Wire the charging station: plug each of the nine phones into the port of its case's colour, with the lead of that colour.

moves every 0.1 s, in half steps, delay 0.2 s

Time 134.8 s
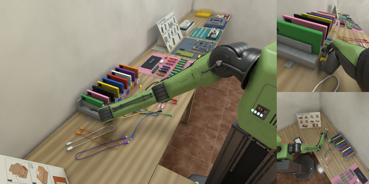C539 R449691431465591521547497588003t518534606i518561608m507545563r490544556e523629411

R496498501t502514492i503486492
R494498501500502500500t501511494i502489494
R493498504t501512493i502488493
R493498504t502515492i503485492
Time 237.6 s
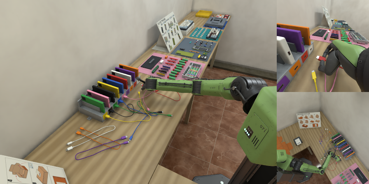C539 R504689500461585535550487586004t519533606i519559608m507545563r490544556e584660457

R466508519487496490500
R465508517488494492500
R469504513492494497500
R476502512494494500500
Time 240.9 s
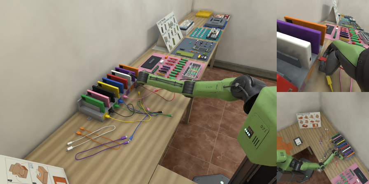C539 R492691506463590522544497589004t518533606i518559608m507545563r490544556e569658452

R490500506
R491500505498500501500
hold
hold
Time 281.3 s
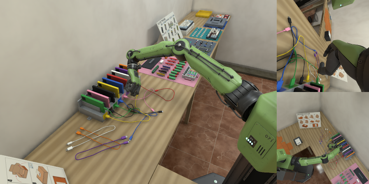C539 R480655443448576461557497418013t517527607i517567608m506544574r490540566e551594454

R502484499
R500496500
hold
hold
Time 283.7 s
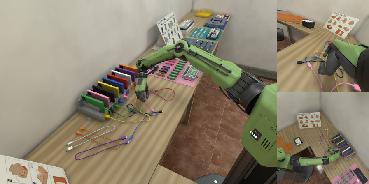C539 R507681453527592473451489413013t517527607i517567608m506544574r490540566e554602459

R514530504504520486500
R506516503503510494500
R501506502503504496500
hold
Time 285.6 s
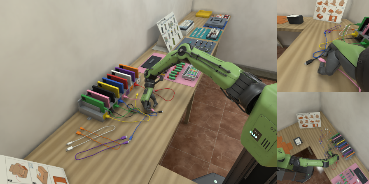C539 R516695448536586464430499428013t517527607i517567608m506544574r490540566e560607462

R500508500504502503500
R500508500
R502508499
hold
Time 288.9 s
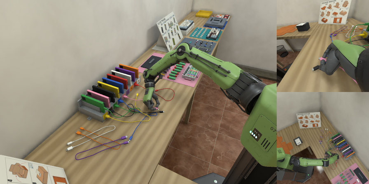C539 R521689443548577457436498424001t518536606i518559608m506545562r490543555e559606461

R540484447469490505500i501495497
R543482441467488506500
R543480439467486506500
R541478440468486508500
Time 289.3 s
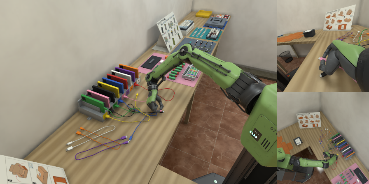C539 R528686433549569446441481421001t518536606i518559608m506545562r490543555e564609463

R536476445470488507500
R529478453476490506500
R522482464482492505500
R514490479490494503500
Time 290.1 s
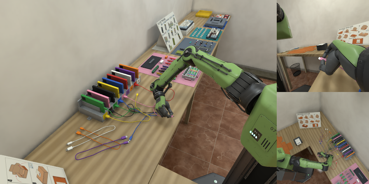C539 R539680417552555435454455424001t518536606i518559608m506545562r490543555e568612465

hold
R491500521501500511500
R479502545505500522500
R467500574508500537500
R460494591510500545500
R457486604511498551500t501506497
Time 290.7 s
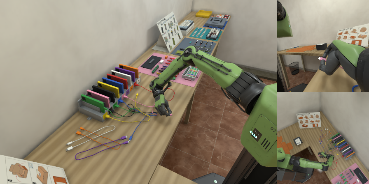C539 R535680423546562437458452423001t518536606i518559608m506545562r490543555e568612464

R459478607513498554500t501507497i501493497
R465472602514496556500t501508496i501492496
R472470589513492554500t501509495i502491495
R477468577513490554500t501511494i502490494
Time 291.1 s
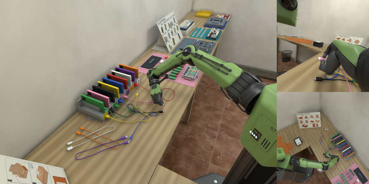C539 R526677445520579443478447418001t518536606i518559608m506545562r490543555e566611464

R482468568511488555500t502512493i503489493
R485472553508486554500i502489493
R487476541508484554500i502488493
R490482528506482554500t501510495i500490495
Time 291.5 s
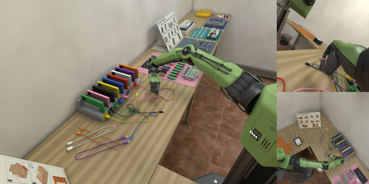C539 R520671462488586450508451413000t518536606i520559608m506545562r490543555e565610464

R491486521506480554500t500506497i500493497
R491490514503480553500t501505498i499495497
R490490507503480553500
R491496500500480552500
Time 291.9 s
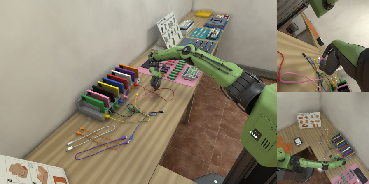C539 R517667467465579450534461414001t518536606i518559608m506545562r490543555e566610464

R490498494500478552500
R490500489500478552500
R486500487501480554500
R483502484501482554500
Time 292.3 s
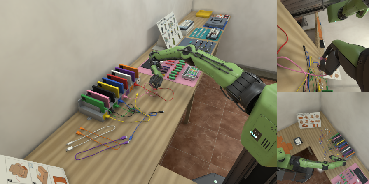C539 R514666466445560442560481422001t519536606i518559608m506545562r490543555e566611464

R479502482502482555500
R474500477504482554500
R468500474506484554500
R461502469508486554500
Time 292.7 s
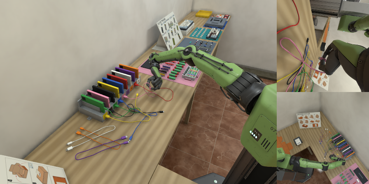C539 R509665462434537435572508431001t519536606i518559608m506545562r490543555e567612464

R457502466508486554500
R452502460511488555500t500506497
R446502454513488554500t500508496i501493497
R443500448515490553500t500506497i501495498
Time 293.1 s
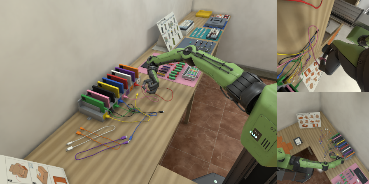C539 R502665456431517430571536439001t519536606i518559608m506545562r490543555e567611464

R442498445516492552500t500508496i501493497
R440496441519492553500t501509495i502492496
R439494435521492552500t501510494i502491495
R441490431523494551500t501511494i502490494
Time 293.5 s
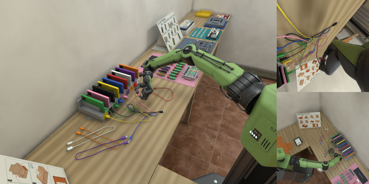C539 R490664445433498426554567449001t519536606i518559608m506545562r490543555e565609464

R445486430522494550500t501512493i502488493
R453484437522494545500
R463484443520496539500
R472486456517496532500
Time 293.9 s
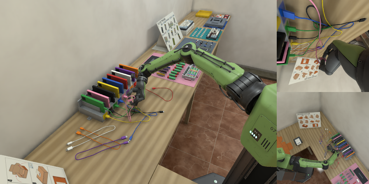C539 R479661430440486421528589464000t519536606i520559608m506545562r490543555e563606463

R481488467512498523500
R491494482507500512500t501511494i499490494
R496498493503500505500t501507497i499494497
Rt501506497i500495497
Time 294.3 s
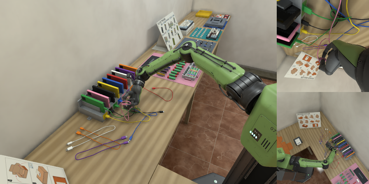C539 R474658421445483418509596474000t518536606i520559608m506545562r490543555e563605463

hold
hold
hold
hold
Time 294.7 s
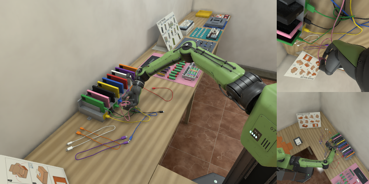C539 R473658421446483418508596475001t519536606i519559608m506545562r490543555e563605463

R500510500e500512500
R500526500e500528500
R500542500e500542500
R500546500e500546500
R500542500e500544500
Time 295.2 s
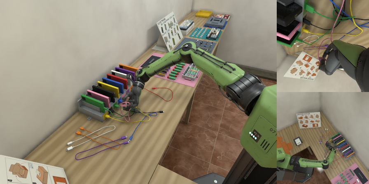C539 R474662421445483418508596475001t519536606i519559608m506545562r490543555e563610463

R499526498e500530500
Rt500505497i501494497
hold
hold
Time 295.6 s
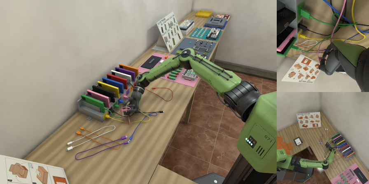C539 R473669421445483418508596475001t519536606i519559608m506545562r490543555e563616463

hold
hold
hold
hold
hold
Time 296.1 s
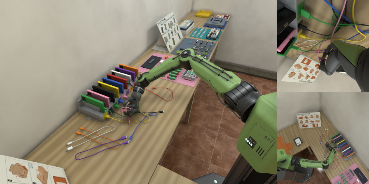C539 R473669421445483418508596475001t519536606i519559608m506545562r490543555e563616463

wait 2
R486502512504510500500
R470504525510518502500
R460506532513524502500
R458506531515526503500
R464506526514524501500
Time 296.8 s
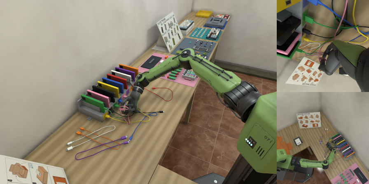C539 R468670426437487423505598479001t519536606i519559608m506545562r490543555e562615463

R473504521512520501500
R484502513507512501500
hold
hold
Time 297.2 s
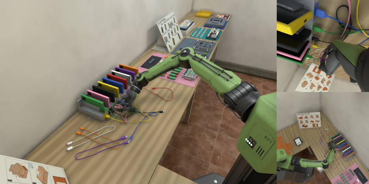C539 R462671431428492432501599487001t519536606i519559608m506545562r490543555e561613462

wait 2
R513500491496492500500
R526498482490482498500
R540496477486476496500
R547494473485472497500
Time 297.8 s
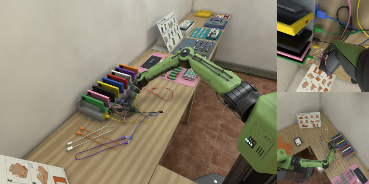C539 R463671429430491429502599485001t519536606i519559608m506545562r490543555e562614462

R554492474483470498500
R557490475480468497500
R560490477480468497500
R561490479481468499500t500506497
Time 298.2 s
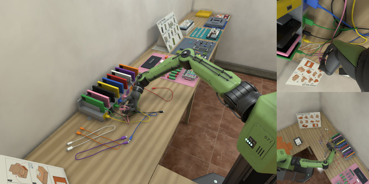C539 R474669424445484418508596475001t519536606i519559608m506545562r490543555e563616463

R562488481482470500500t500507497i501492496
R565488482481470499500t500505498i501494497
R564488484481472499500
R559490487482476500500t500506497
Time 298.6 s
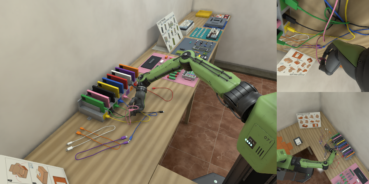C539 R487667419464472411516592465001t518536606i519559608m506545562r490543555e565619464

R549490490483480502500
R539492493488484502500
R523496497494490501500i500494497
R508498498
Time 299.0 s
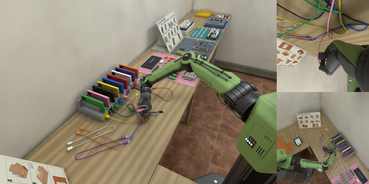C539 R499665417478461411523587457001t518536606i519559608m506545562r490543555e566621464

hold
hold
hold
hold
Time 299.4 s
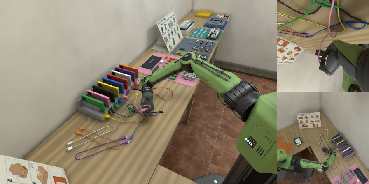C539 R501664417481460411524587456001t518536606i518559608m506545562r490543555e566621464

hold
R505496504497498490500
R507494510494498480500
R510492515494496471500
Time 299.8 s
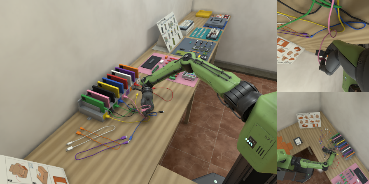C539 R501664417481460411524586456001t518536606i518559608m506545562r490543555e566621464

R514490518494496467500
R515490519493496465500
R516488518493496465500
R517490520493496465500
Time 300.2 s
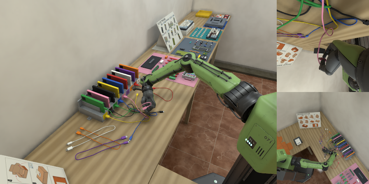C539 R503663420474461412542577453001t518536606i518559608m506545562r490543555e567622464

R517490523493496465500
R516492526490496464500
R517492527490498464500
R516494530487500466500
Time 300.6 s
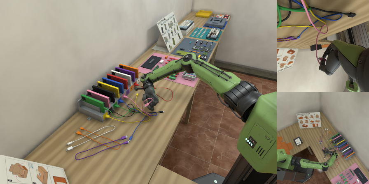C539 R506661425467464413561562451001t518536606i518559608m506545562r490543555e568624464

R517494532486502469500
R517502532483504468500
R517506532483504468500
R515514528486504469500
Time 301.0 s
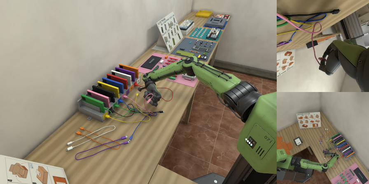C539 R508660432458465416574541446001t518536606i518559608m506545562r490543555e571631465

R515518524492502472500
R512518519497502477500
R508516516501502481500
R505510509
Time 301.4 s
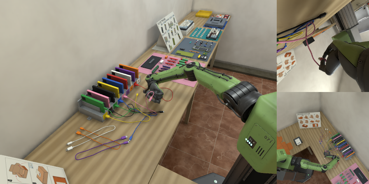C539 R511663438449468420579520442001t518536606i518559608m506545562r490543555e574637464

hold
R499500498500500500500
hold
R500500500
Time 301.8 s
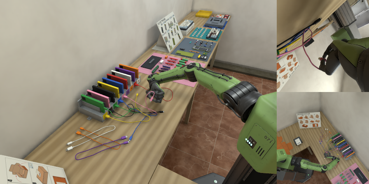C539 R512665439446473421579515441001t518536606i518559608m506545562r490543555e574637464

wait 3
R499500494503496489500
R497502486508494477500
R497502477515490467500
R497502472517488459500
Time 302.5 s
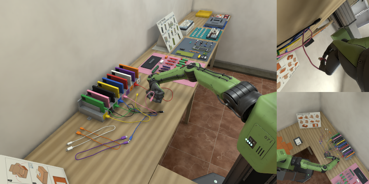C539 R512665438446476419581512442001t518536606i518559608m506545562r490543555e574636464

R496500471520486453500
R498500470521486450500
R497502468526488450500
R497504468527490452500
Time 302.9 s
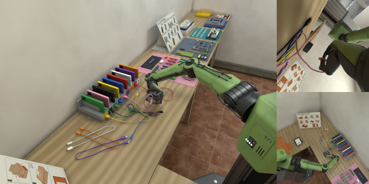C539 R511667433450503414586494450001t518536606i518559608m506545562r490543555e570627465

R495502469529490453500
R495502469529490453500
R495502469532492454500
R497504468533494455500
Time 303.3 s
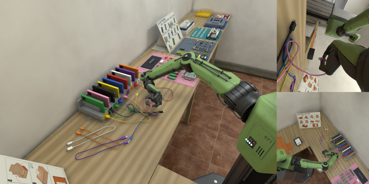C539 R511669426463535414584473453001t518536606i518559608m506545562r490543555e563617463

R497504468535494455500
R496502466536496456500
R496502466537498458500
R496504466538500460500
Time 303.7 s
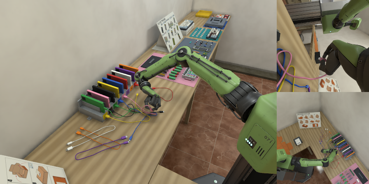C539 R511671420484564425575459448001t518536606i518559608m506545562r490543555e554607458

R495504464540500461500
R497504463541502462500
R495504464542504464500
R497506463543506466500
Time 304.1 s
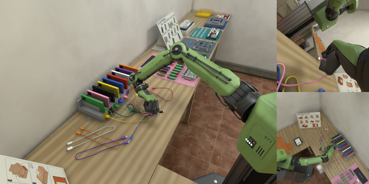C539 R511672414506584446562455436001t518536606i518559608m506545562r490543555e544598449

R497506463546508467500
R497504463547508469500
R496504462548510470500
R497506463547510473500
